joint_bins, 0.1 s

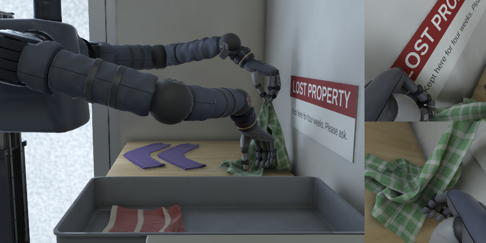R joints 74 3 -87 67 64 -50 18, 600 133 43, 0 0 -100, 65 76 0, 52, tips 15 13 124, 21 81 125, 4 81 125, -13 81 122, -27 82 110. L joints 90 55 -83 92 76 -52 12, 659 261 227, 21 1 -98, -87 45 -19, 0, tips 16 -37 125, 22 -49 125, 3 -45 124, -12 -47 122, -27 -49 109. Torso joints 654. Base. Camera 473 -1061 355, -7 99 -15, 100 7 0

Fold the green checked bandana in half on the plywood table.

126 125 128 121 131 131 120 139 128 128 128 128 128 128 128 128 128 128 128 128 128 128 128 128 128 128 128 128 128 128 0 128 128 128 128 128 128 128 128 128 128 128 128 128 128 128 128 128 128 128
